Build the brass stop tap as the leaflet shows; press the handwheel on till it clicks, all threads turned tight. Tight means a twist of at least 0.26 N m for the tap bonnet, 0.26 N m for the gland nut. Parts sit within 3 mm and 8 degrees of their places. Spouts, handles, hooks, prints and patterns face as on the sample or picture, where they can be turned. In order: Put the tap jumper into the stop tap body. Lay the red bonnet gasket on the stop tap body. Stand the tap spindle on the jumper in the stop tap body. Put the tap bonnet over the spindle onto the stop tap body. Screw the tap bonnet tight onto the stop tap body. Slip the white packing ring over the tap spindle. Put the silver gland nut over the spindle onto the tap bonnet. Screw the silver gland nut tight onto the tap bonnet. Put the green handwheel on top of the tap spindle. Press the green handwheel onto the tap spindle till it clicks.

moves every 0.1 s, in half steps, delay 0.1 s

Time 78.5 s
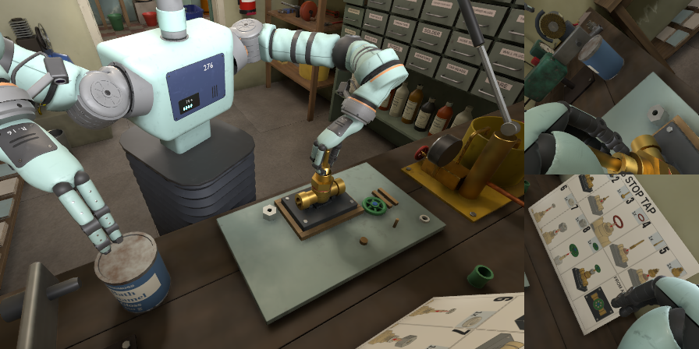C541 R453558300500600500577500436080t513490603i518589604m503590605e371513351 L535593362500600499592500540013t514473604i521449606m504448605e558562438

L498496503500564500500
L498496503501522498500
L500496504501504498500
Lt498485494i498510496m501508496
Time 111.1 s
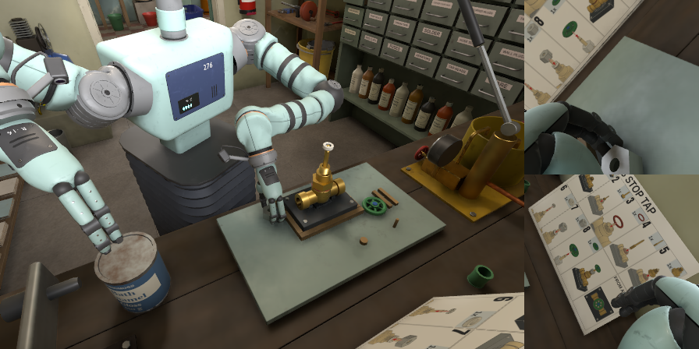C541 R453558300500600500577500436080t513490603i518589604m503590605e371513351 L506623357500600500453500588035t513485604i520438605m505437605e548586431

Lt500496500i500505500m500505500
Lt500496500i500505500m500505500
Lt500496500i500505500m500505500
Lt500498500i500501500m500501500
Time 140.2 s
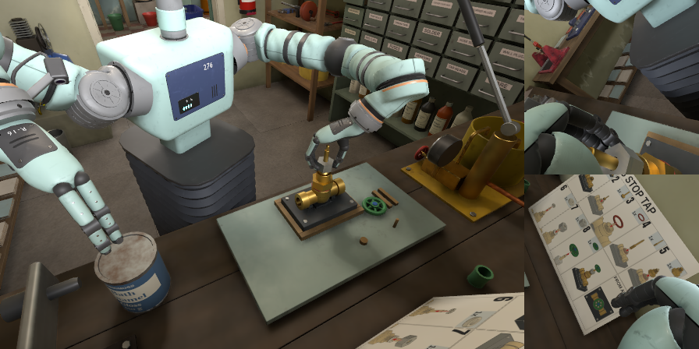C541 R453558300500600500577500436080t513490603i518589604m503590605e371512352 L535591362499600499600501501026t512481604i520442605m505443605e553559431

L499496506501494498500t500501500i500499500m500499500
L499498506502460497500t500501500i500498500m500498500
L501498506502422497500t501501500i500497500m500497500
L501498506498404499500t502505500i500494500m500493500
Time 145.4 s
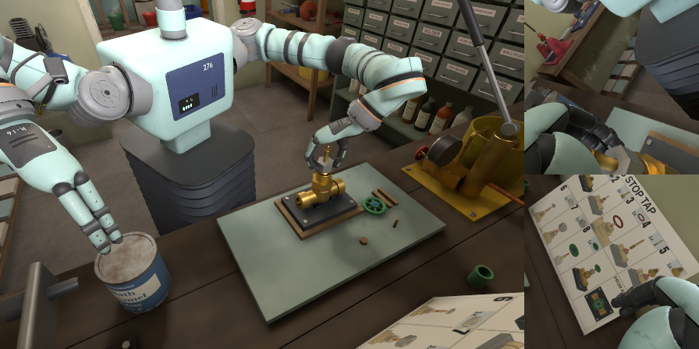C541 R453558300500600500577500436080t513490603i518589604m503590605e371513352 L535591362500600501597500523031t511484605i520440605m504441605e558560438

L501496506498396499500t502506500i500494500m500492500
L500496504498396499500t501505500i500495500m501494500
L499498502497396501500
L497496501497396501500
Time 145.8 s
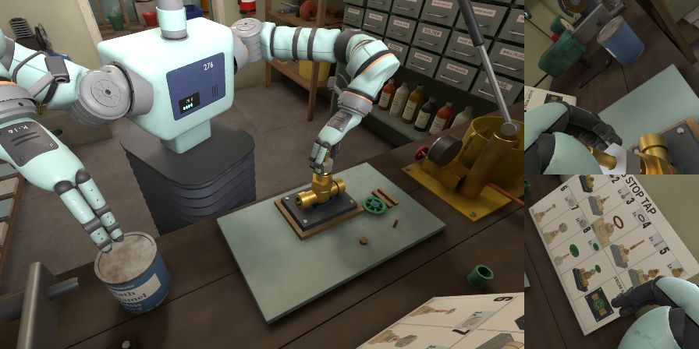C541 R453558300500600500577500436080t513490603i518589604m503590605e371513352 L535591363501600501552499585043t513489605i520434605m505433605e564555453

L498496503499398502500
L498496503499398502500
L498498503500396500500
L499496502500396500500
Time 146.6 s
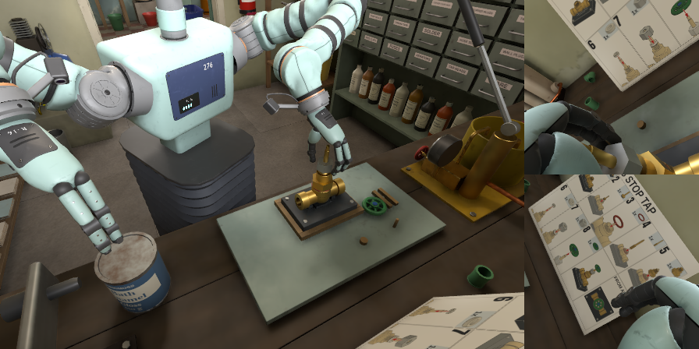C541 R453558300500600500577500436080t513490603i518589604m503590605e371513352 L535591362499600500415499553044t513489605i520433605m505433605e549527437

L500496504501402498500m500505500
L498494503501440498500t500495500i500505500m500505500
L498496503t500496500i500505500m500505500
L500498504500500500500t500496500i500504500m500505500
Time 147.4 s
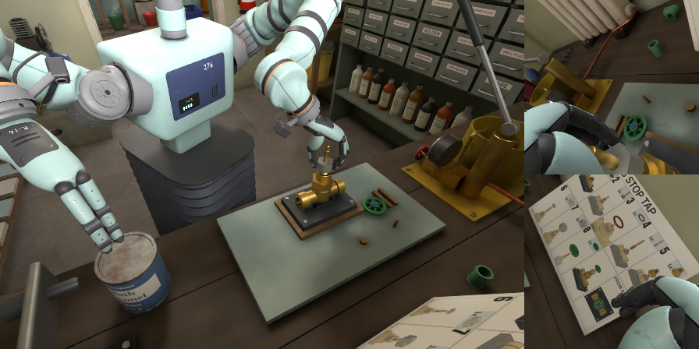C541 R453558300500600500577500436080t513490603i518589604m503590605e371513352 L535591362500600500400500502029t513481605i520441605m505440605e538521428

L501498503502566501500t500489498m500506499
L500498504500578500500t501489497i499506498m500506498
L500498504499580502500t501488497m500507498
L499498502499580502500t501487496i499507498m500508497
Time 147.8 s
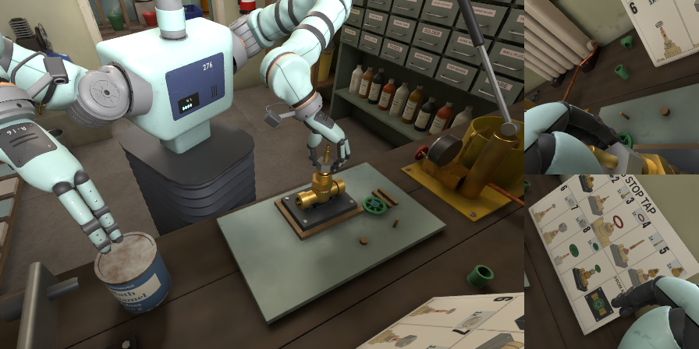C541 R453558300500600500577500436080t513490603i518589604m503590605e371513352 L535591363500600500412500548026t513479604i520441605m505441605e551528439

L499496502500576500500t501486496i499508498
L498496503500548500500
hold
hold
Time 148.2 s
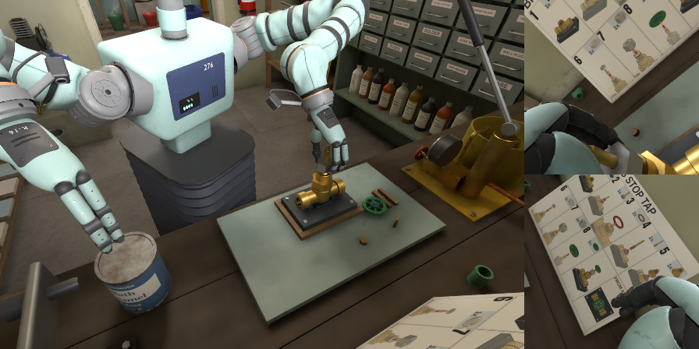C541 R454558300500600500577500436080t513490603i518589604m503590605e371513352 L535591363500600500442500581025t513479604i520441605m505441605e558535446

hold
L498498503500546500500
L498498503500584500500
L500496504497560501500
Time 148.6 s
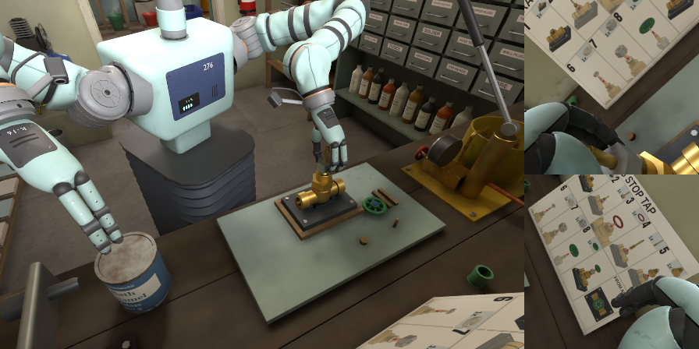C541 R453558300500600500577500436080t513490603i518589604m503590605e371513352 L535591363500600500462500592025t512479604i520441605m505441605e562541452

L498496503499522502500
hold
L496496502
L496496502500508500500
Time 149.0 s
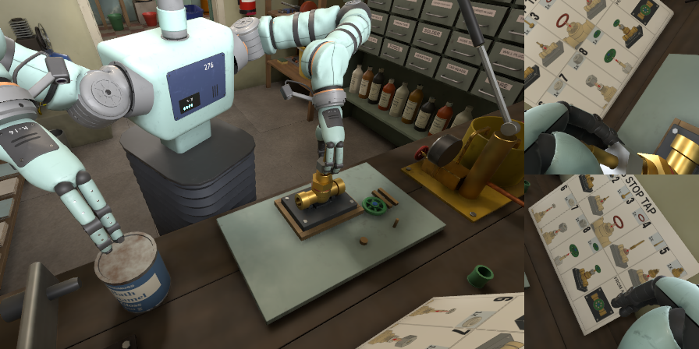C541 R453558300500600500577500436080t513490603i518589604m503590605e371513352 L535591362500600500479500598025t512479604i520441605m505441605e563543453

L498498503501546498500
L498498503501578498500
L498496503499558502500
L498496503499522502500
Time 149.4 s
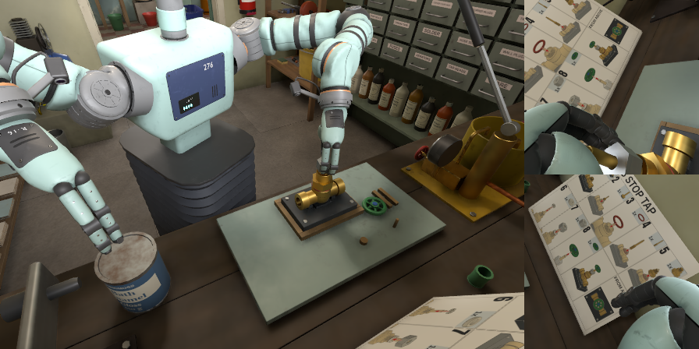C541 R453558300500600500577500436080t513490603i518589604m503590605e371513352 L535591362500600500516500599025t512479604i520441605m505441605e564549455

hold
hold
L497496505501546498500
L498496503501584498500
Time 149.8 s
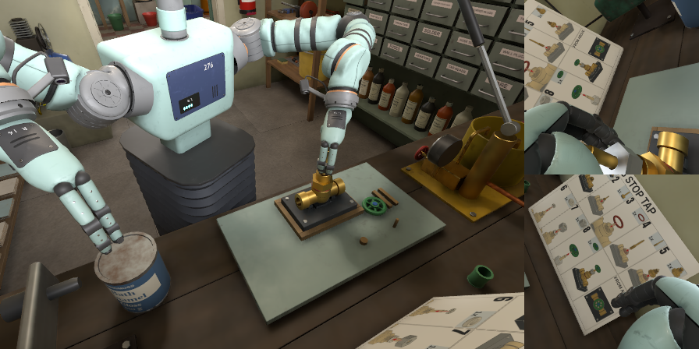C541 R453558300500600500577500436080t513490603i518589604m503590605e371513352 L535591362500600500525500597025t512479604i520441605m505441605e564552454

L498496503499562502500
hold
hold
hold
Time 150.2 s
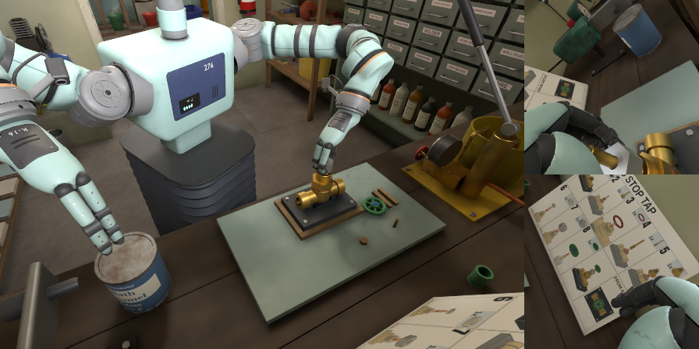C541 R453558300500600500577500436080t513490603i518589604m503590605e371513352 L535591362499600500558501581025t513479604i520442605m505441605e564556451

L497498505501546498500
L497498505501584498500
L497496505500562500500
L497496505
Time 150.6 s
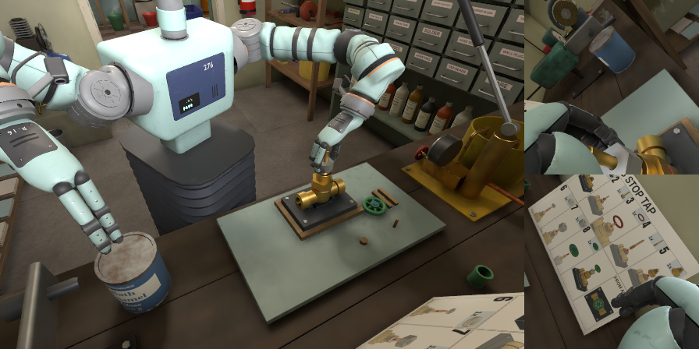C541 R453558300500600500577500436080t513490603i518589604m503590605e371513352 L535591362500600500584500555025t513479604i520442605m505442605e561559444

hold
L497496508498502499500
hold
hold
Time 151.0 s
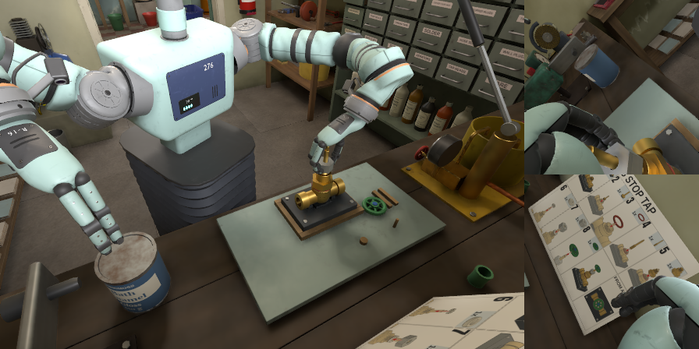C541 R453558300500600500577500436080t513490603i518589604m503590605e371513352 L535591362499600499586501551025t514480604i520442605m505442605e561560444

L497496508501546498500
L497496508501584498500
L497496505501562498500
L497496508501524498500t498486497
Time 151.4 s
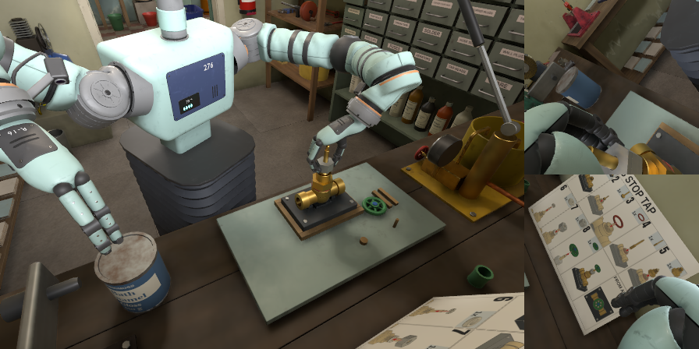C541 R453558299500600500577500436080t513490603i518589604m503590605e371513352 L535591362499600499599501517025t516480604i519442605m504443605e556559434

L498496511t495486496
hold
Lt495489497i500505499m501504498
L499498509501502498500t499496500i500502500m500502500
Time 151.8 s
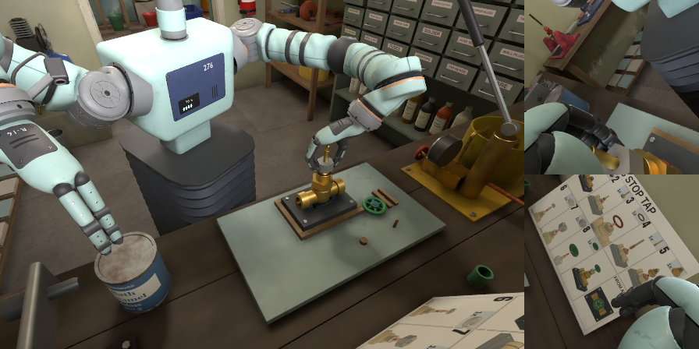C541 R453558300500600500577500436080t513490603i518589604m503590605e371512352 L535591362499600499599501512026t516480604i519442605m504442605e555559434

Lt501500500i500499500m500501500
L501498506501504498500t502501500i500499500m499500500
L501498503501496498500t502501500i500498500m500499500
L501498503500458500500t501502500i500497500m500498500
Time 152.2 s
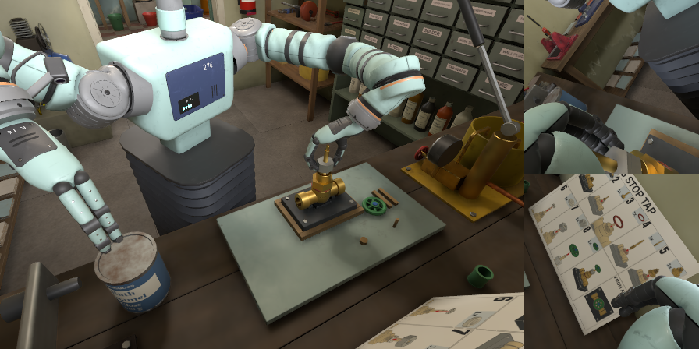C541 R453558300500600500577500436080t513490603i518589604m503590605e371513352 L535591362500600500599500511029t516482605i519440605m504441605e555559434

L501498506500418500500t500506500i500494500m500494500
L501496506500400500500t498508500i500494500m500491500
L501496506498396499500t497506500i501495500m501493500
L498496503498396499500t497503500
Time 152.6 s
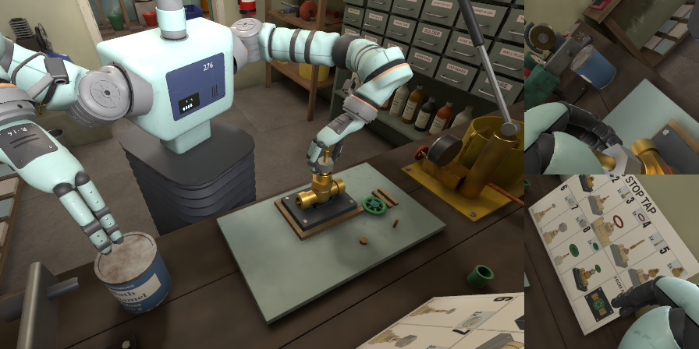C541 R453558300500600500577500436080t513490603i518589604m503590605e371513352 L535591363501600501575499566042t516488605i519435605m504434605e563558449

L496496502497396501500t498500500m501499500
L498496503497396501500
L498496503498404503500
L501496503498438511500t499500500
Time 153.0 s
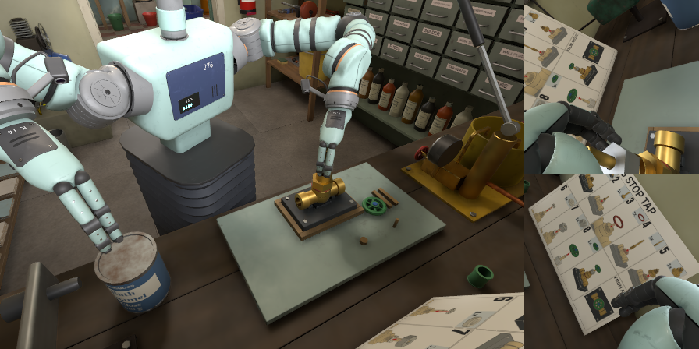C541 R453558300500600500577500436080t513490603i518589604m503590605e371513352 L535591363501600500507500600045t513490605i520433605m505432605e563545454

L503496502497472517500
L505498503497486524500
L507498504495488530500
L504498505494488532500
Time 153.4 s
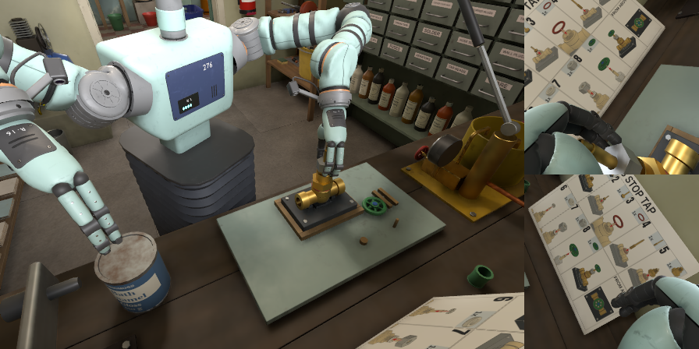C541 R453558300500600500577500436080t513490603i518589604m503590605e371513352 L535591363486599497483500599045t513490605i520433605m506432605e564547457

L504498505493486531500
L504498505493486531500
L504498505493488531500
L504498505491488530500
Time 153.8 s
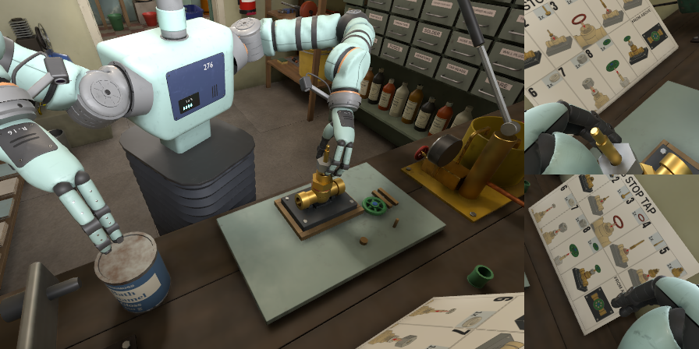C541 R453558300500600500577500436080t513490603i518589604m503590605e371513352 L535591363463592490473500596045t513490605i520433605m506432605e566552462

L503500507488486530500
L503500507488486530500
L504502505488486530500
L502500504488488530500
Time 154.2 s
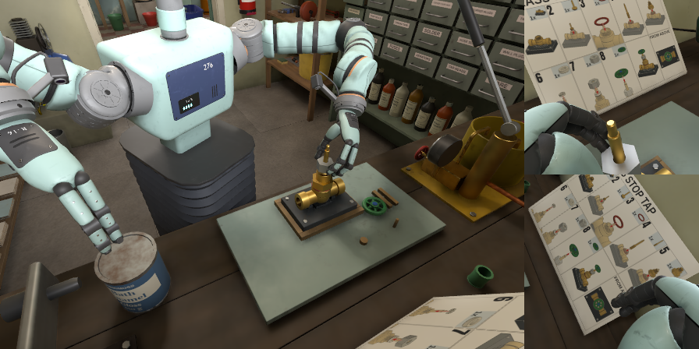C541 R453558300500600500577500436080t513490603i518589604m503590605e371513352 L536591363445580478463500593045t513490605i520433605m506432605e568559468

L501500506486488529500
L501500506485486528500
L501502506485486528500
L501502506485488528500
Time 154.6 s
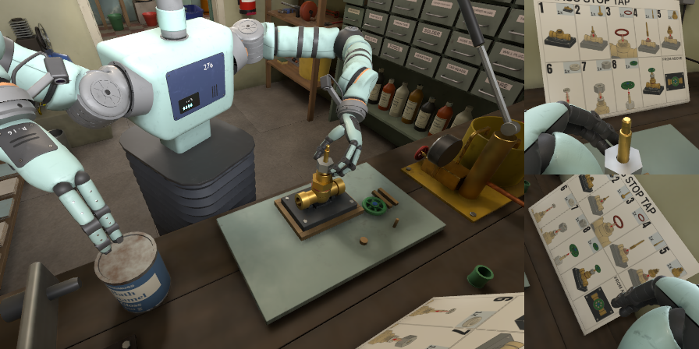C541 R453558300500600500577500436080t513490603i518589604m503590605e371513352 L536591363432563464454501589045t513490605i520433605m506432605e568566473

L501502506485488528500
L501502506483486527500
L500500504483486527500
L500500504485490524500
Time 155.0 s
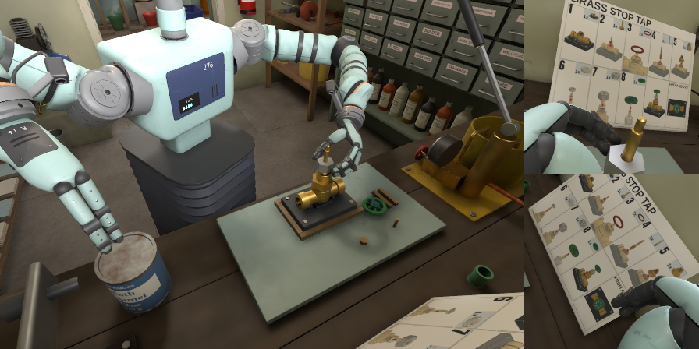C541 R453558300500600500577500436080t513490603i518589604m503590605e371513352 L536592363425543450445500583045t513490605i520433605m506432605e567573478

L497500505488492516500
L498500503493496507500
L499498502498498503500
hold
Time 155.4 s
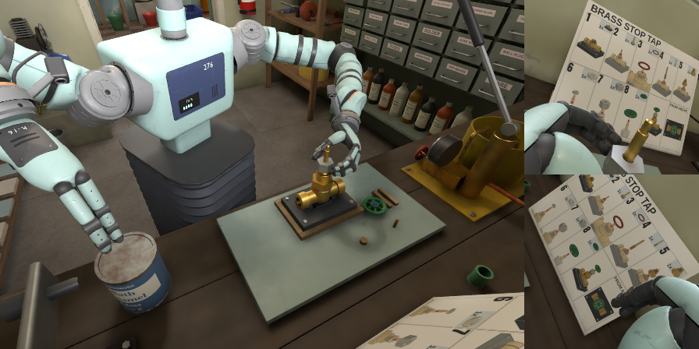C541 R453558300500600500577500436080t513490603i518589604m503590605e371513352 L536592363423531444441500581045t513490605i520433605m506432605e566577480

hold
Lt500497500i500502500m500503500
L499496502498498499500t500495500i500505500m500505500
Lm500505500e501494498
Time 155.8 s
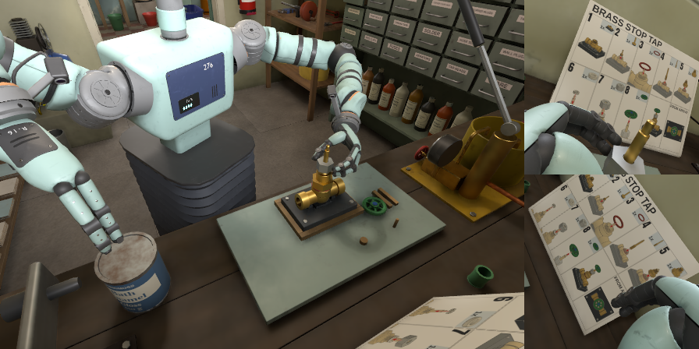C541 R453558300500600500577500436080t513490603i518589604m503590605e371513352 L536592363424531443441500580043t513489605i520434605m506433605e566577480

L497496501500500500500t500495500i500505500m500505500
Lt500495500i500504500m500505500
L499498502500502500500i500504500m500505500
L499498502500504500500t500495499i500504500m500505500
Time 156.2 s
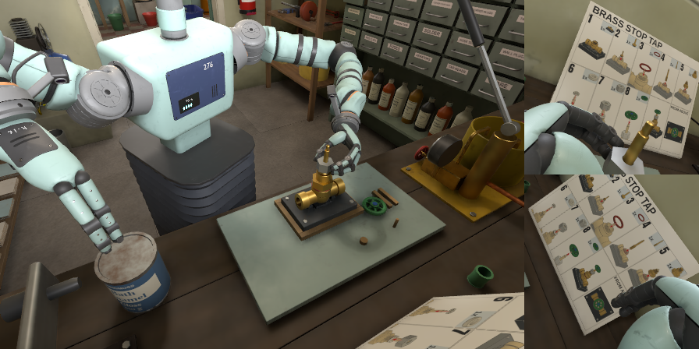C541 R453558300500600500577500436080t513490603i518589604m503590605e371513352 L536591363424531443440500580031t513483605i520440605m505440605e567575479

L499498502501504498500t500495500i500504500m500505500
L499500502501514498500t500498500i499500500m500501500
L500498500500524500500t501484496i499506498m499507497
L498496499499528502500t502470489i498513496m499513494
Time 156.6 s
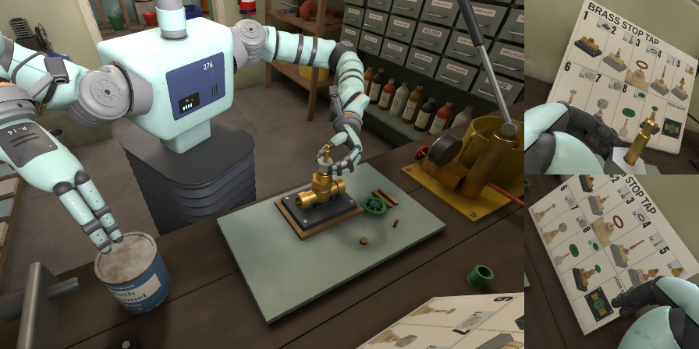C541 R453558300500600500577500436080t513490603i518589604m503590605e371513352 L536592363420532450447500585028t513482605i520441605m506442606e566581477

L499498497500530500500t504462482i498519494m499518492
L501496498500530500500
L500496500500526500500t503461481i498519494m499518493
L499496502500516500500
